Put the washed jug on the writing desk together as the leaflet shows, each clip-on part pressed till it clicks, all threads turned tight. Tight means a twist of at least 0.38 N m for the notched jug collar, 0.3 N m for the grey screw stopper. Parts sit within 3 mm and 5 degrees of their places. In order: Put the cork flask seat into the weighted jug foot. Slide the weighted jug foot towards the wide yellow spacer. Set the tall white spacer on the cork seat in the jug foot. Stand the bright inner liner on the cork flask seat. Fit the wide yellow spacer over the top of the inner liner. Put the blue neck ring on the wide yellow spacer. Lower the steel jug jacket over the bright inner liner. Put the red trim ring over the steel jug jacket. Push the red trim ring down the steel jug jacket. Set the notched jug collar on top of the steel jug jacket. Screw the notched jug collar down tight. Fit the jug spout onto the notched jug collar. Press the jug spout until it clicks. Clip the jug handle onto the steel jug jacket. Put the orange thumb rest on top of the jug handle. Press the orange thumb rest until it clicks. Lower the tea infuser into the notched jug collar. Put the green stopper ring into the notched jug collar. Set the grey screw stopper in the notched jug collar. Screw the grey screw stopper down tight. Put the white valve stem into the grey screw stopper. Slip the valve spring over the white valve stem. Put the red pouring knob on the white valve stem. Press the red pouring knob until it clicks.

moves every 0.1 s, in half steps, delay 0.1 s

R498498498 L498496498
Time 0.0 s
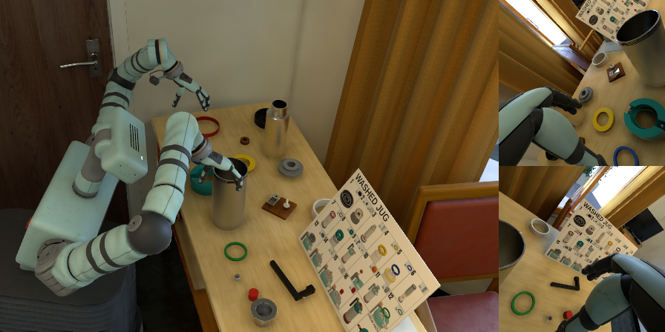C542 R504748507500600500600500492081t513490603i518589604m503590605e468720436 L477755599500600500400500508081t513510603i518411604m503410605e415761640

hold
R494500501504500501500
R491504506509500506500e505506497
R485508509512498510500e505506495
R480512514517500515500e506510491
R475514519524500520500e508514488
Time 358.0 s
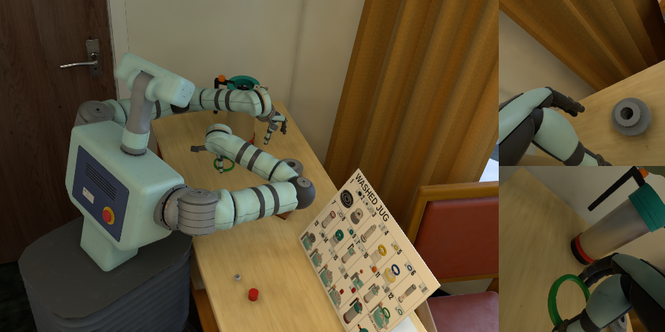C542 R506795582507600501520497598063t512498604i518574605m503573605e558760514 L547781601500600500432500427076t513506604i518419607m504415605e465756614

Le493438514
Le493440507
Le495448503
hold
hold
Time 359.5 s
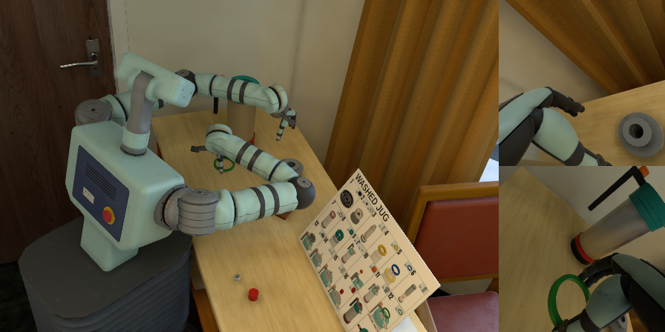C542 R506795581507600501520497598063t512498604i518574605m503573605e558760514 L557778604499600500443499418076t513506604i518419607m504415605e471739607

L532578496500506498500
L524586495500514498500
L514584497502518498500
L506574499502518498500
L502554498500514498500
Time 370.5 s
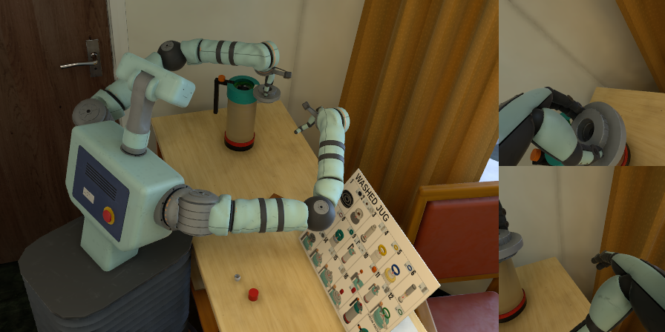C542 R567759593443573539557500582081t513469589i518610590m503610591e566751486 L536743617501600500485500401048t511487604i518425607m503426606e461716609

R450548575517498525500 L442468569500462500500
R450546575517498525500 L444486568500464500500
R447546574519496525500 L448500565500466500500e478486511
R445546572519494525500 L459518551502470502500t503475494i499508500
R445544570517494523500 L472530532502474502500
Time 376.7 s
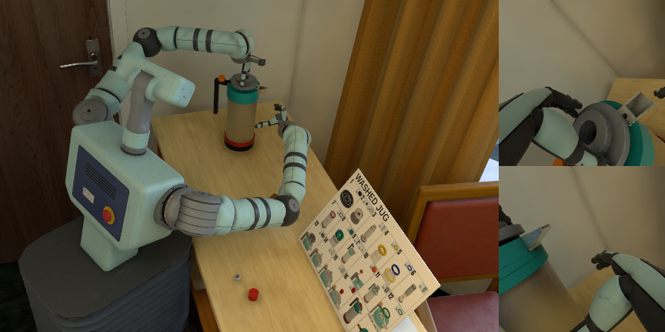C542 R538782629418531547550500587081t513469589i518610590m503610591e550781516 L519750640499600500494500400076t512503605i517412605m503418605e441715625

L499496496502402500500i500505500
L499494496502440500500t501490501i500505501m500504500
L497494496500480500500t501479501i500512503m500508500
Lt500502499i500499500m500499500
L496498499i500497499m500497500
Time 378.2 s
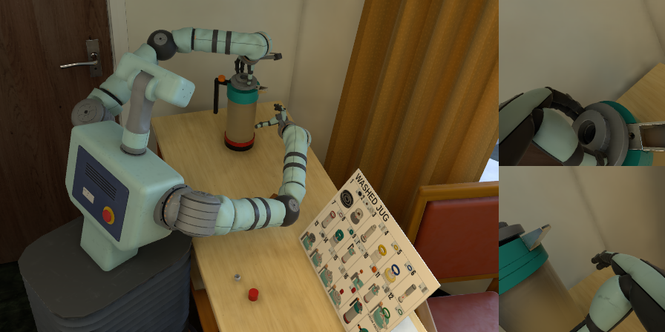C542 R538782629418531547550500587081t513469589i518610590m503610591e550781516 L519750640499600500539500408056t513495604i517427605m503426605e454709612

L496506499498526500500t500495500i500505500m501500500
L498508498498564500500t500499500i501500500
L498508498498594500500t499491500i500505500m500503500
L498508498498604500500t500481498i500513499m500508499
L498508498498606500500t501472495i500520498m500511499
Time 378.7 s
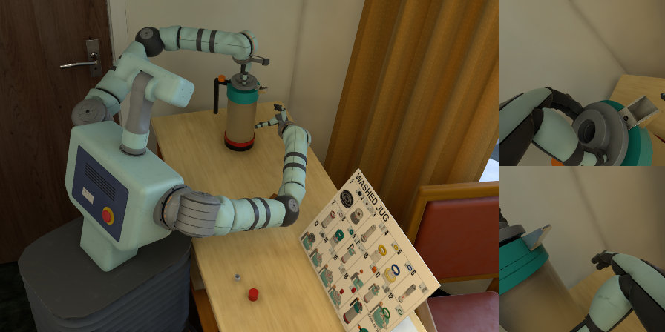C542 R538781629418532547550500587081t513469589i518610590m503610591e550781516 L519750639500600500476500403051t514491604i517429605m503427605e439715626

L498508498498608500500
L498508498498608500500t501473494i500520497m501512498
L498508498498608500500t501472494
L498508498498606500500
L500506498498606502500
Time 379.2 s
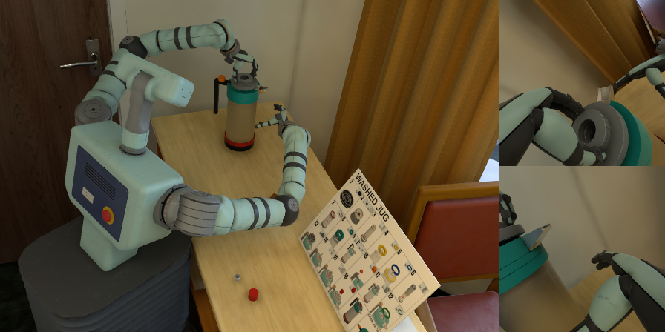C542 R538782629418532547550500587081t513469589i518610590m503610591e550781516 L519750639500600500408500460049t514490605i518430605m503428605e428728635

L500506498500606502500
L498508498500608500500
L498508498498608502500
L500508498498608502500
L499508496500590500500
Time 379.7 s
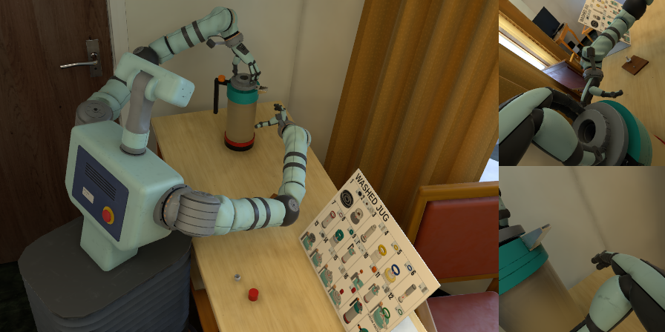C542 R538782629418532547550500587081t513469589i518610590m503610591e550781516 L519750640500600499418500557048t513490605i518430605m503428605e437737634

L497508496502548500500
L497508496
hold
hold
L498504498t502482498i499511499m500506500
L498502498t500497500i500502500m500501500
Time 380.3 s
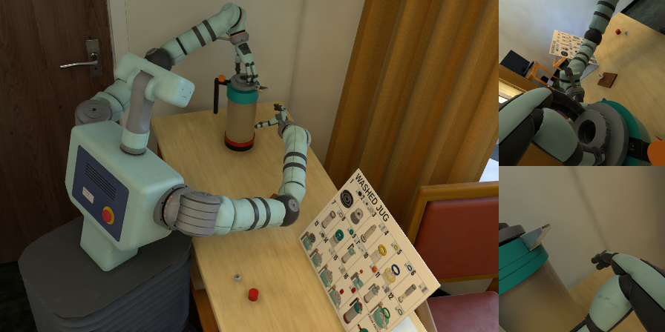C542 R538781629418532547550500587081t513469589i518610590m503610591e550781516 L519750640500600500439500579048t512491604i518431605m503429605e448734627

R498496498 L498500498500490500500t500501500i500499500m500499500e502514502
L498498498500474502500t500501500i500498500m500498500
L498498498500440502500t500501500i500498500m500498500
L498498498502408500500t501502500i500498500m500497500
L497498496502394500500t501508500i500493500m500492500
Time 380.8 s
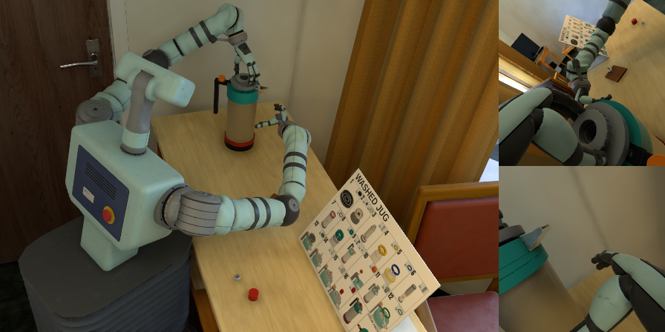C542 R538782629418531547550500587081t513469589i518610590m503610591e550781516 L519750640499600500416499555055t512494604i519428605m503427605e438738633

L497500496500390498500t501511499i499488499m500487500
L500500498500392498500t500508500m500488500
L502500498500394500500t500503500i499496500m500491500
L502498498500392500500i500501500m500496500
L502496498500392500500i500502501m500503500
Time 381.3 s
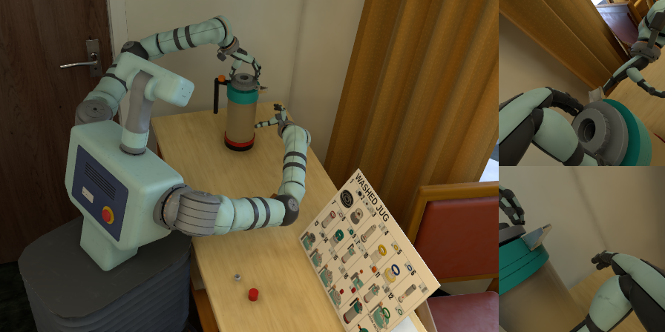C542 R538781629418532547550500587081t513469589i518610590m503610591e549781516 L519751640499600500406499466077t512504604i518416605m503413605e428732636

L500496498502392500500m500505500
L500496498502392500500m500506500
L500496498500392500500t501490501i499507501m500502501
L500498498500392500500t501480501i499513501m500504501
L500498498502392502500t501478500i499515501m500505501
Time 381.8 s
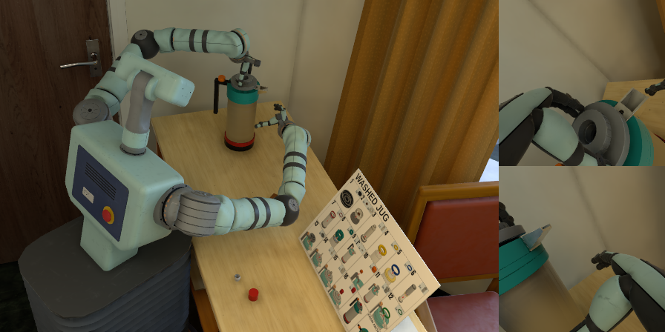C542 R538781629418531547550500587081t513469589i518610590m503610591e550781516 L519751640499600499481499402071t513502605i518419606m503417605e440717626

L497498496502398502500t501488500i500507500m500504500e590470411
L500498498502436500500t501494500
Lt502497499
L496500501t503499500
Lt504500500i500500499
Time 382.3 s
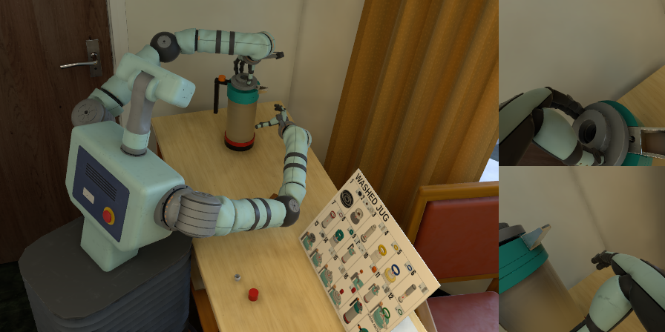C542 R538782629418531547550500587081t513469589i518610590m503610591e550781516 L519750640499600500549501413055t510493605i518429606m503421606e456709610

Lt503500500i500499499
Lt502500500i500498500m500499500
Lt502496500i500501500m500501500
L500504498498504498500t502486500i500507500m500504500
L500508498498510498500t503476497i500514499m500508499
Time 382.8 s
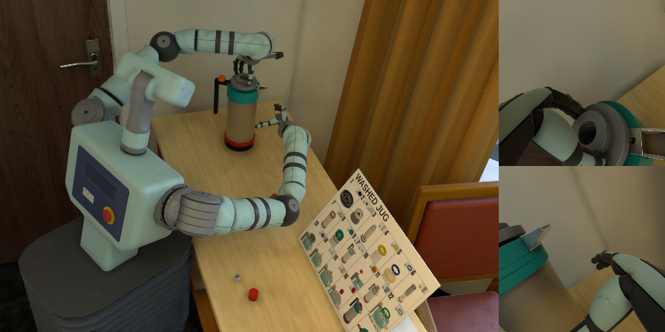C542 R538781629418531547550500587081t513469589i518610590m503610591e550781516 L519750640499600500548501412057t511494605i518428606m503421606e456709610

L498512498498512500500t503475496i499515498m501509499
L498512500498510500500t502473494i499518497m501511499
L500510502500510500500t502472493i499521496m500508499
L498510502500512500500i500523496m500509499
L498510500498512500500t502471493
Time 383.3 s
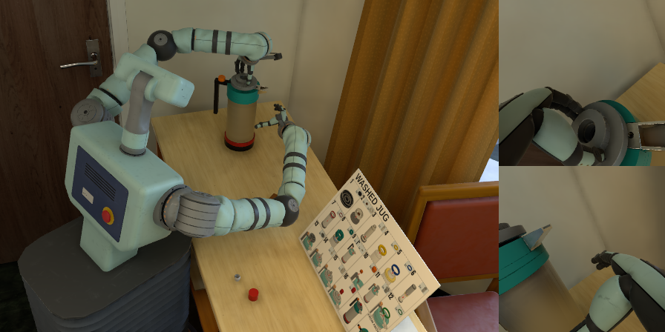C542 R538781628418531547550500587081t513469589i518610590m503610591e549781516 L520750640500600500540500408049t512490604i517429605m503428605e454709612

L498508500498522502500
L500510500498558502500
L500510498498590500500
L498510498498600498500
L498508500498604500500
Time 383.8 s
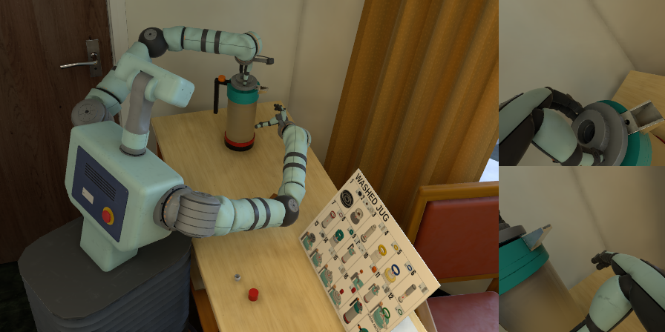C542 R538781629418531547550500587081t513469589i518610590m503610591e549781516 L519751639500600500489500401048t510490604i518430605m503429605e440715625

L498508498498604500500
L500508498498604500500
L500508498498604500500
L498508498498604500500
L498508498498604500500
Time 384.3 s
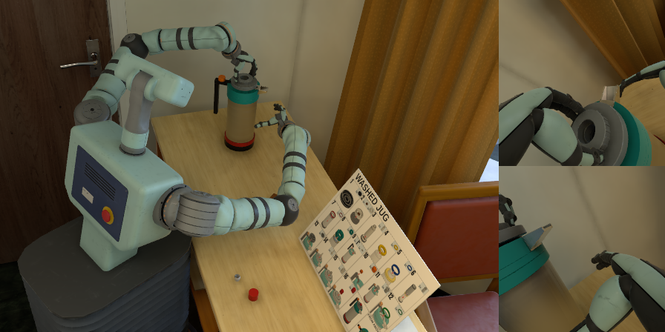C542 R538781629418532547550500587081t513469589i518610590m503610591e549781516 L519751639500600500416500445048t510490604i518430605m503429605e428727634

L500506500500604502500
L500506498500604502500
L500508498498602500500
L500508498498604500500
L500508498500592500500
